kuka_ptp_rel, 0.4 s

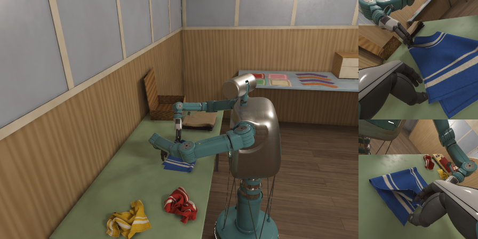R joints 72 36 -56 83 96 -82 -61, 525 -151 94, 4 0 -100, -16 99 -1, 36, tips 15 21 124, 21 72 126, 4 73 125. L joints 83 18 -80 57 106 -64 -61, 585 56 45, 0 0 -100, 0 100 0, 28, tips 15 -25 125, 21 -68 125, 4 -69 125. Torso joints 253. Base. Camera 137 1499 1040, 20 -88 -43, -98 -21 -3

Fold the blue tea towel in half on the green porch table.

R: PTP_REL {A1 -0.03, A2 -0.07, A3 -0.03, A4 -0.06, A5 -0.05, A6 0.05, A7 -0.02}
R: GRIP(35.2)
R: SET_thumb({thumb_x 0.2, thumb_y 2.3, thumb_z 0.0})
R: SET_index({index_x 0.1, index_y -2.8, index_z -0.1})
R: SET_middle({middle_x 0.5, middle_y -2.4, middle_z 0.0})
L: PTP_REL {A1 -0.13, A2 -1.04, A3 0.41, A4 -2.01, A5 0.58, A6 -1.44, A7 -2.87}
L: GRIP(28.0)
